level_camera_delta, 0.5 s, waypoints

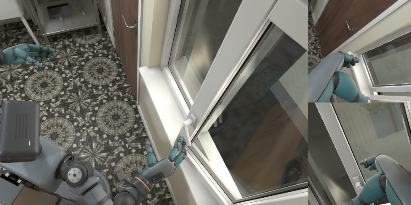R 88 725 241, 14 33 93, 92 -38 0, 96, tips 15 -12 123, 21 106 124, 4 106 125, -13 107 122, -28 104 102. L -358 723 561, 96 22 -17, -7 -41 -91, 96, tips 15 12 123, 21 -106 124, 4 -106 125, -13 -107 122, -28 -104 102. Camera 2147, 7 88 47, 100 -8 0

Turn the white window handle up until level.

R500500500500500500478i494500500m502440462r502434467l506445496 L500500500
